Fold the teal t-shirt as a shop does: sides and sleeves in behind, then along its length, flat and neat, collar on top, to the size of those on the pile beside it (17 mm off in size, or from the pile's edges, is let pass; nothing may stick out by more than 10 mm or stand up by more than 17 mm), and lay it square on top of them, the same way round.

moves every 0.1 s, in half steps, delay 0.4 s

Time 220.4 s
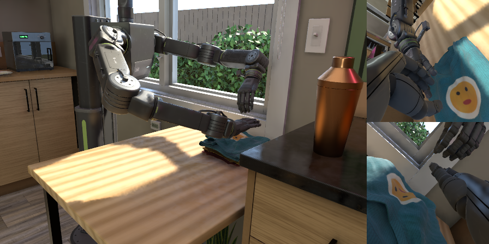C517 R552590493538583540559445559025t547587562i523620581m504629585r485622581l466603572e455542453 L559567513510599490560502580025t513479604i518442605m503442605r489441602l477440592e530523596

R466484468502500496500
R468488470
R472490474
R476492480
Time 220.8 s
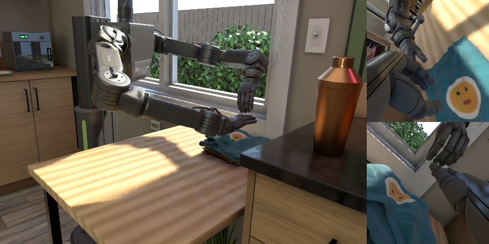C517 R547586487540582540558443558025t547587562i523620581m504629585r485622581l466603572e449539450 L559567513510599490560502580025t513479604i518442605m503442605r489441602l477440592e530523596

R484494484
R488498492502500500500
hold
hold
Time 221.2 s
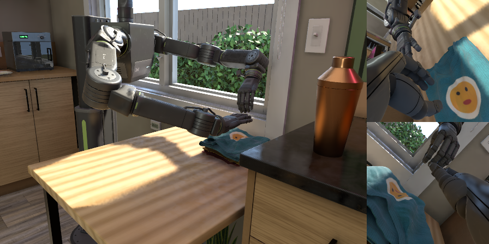C517 R542584481541581541558442557025t547587562i523620581m504629586r485622581l466603572e443537448 L559567513510599490560502580025t513479604i518442605m503442605r489441602l477440592e530523596

hold
R498498506
R496498512498500500500
R494502522
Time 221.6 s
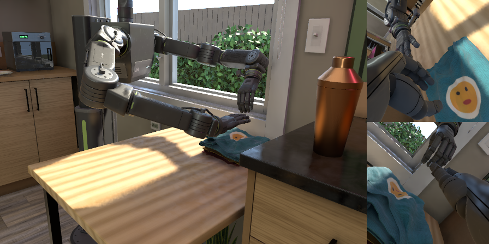C517 R540583480541581542558441557025t547587562i523620581m504629586r485622581l466603572e441536447 L559567513510599490560502580025t513479604i518442605m503442605r489441602l477440592e530523596

R492504532496502500500
R490506544496502500500
R488506552496504500500
R484510560494504500500
R484512566494504500500
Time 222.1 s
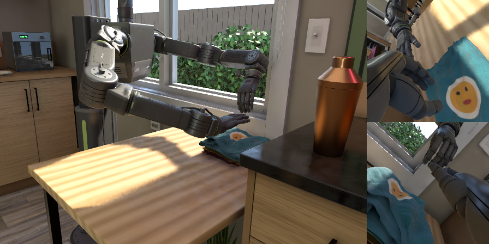C517 R540584481541581541558442557025t547587562i523620581m504629586r485622581l466603572e441536447 L559567513510599490560502580025t513479604i518442605m503442605r489441602l477440592e530523596

R482514568494504500500
R484516568494504502500
R484518564492504502500
R486518562492504502500
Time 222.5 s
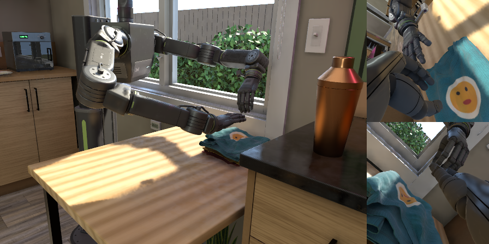C517 R538585489542582538559443557025t547587562i523620581m504629586r485622581l466603572e439536447 L559567513510599490560502580025t513479604i518442605m503442605r489441602l477440592e530523596

R486520556492504500500
R488520552492504500500
R488522544492504500500
R490520536492504502500
